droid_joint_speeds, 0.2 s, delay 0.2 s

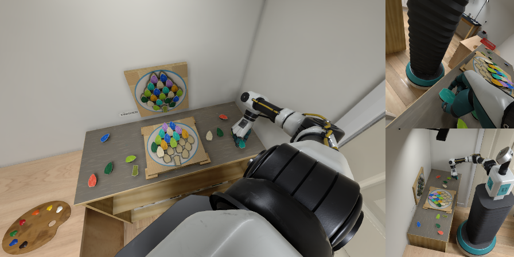R joints -9 62 73 98 -91 -101, 218 -528 63, -20 -1 -98, 9 100 -3, 18, tips 15 25 125, 15 72 125, 7 44 69, -9 40 61, -21 40 55. Torso joints 451. Base. Head -40 52. Camera 47 -56 746, 47 -39 -79, -64 -77 0

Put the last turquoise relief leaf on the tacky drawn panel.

[0.40, -0.51, 0.36, -0.51, -0.23, 0.60, 0.98, 0.000, 0.000, 0.000, 0.000, 0.000, 0.000, 0.000, 0.000, 0.000, 0.000, 0.000, 0.000, 0.000, 0.000, 0.000, 0.000, 0.000, 0.000, 0.00, 0.00, 0.00]
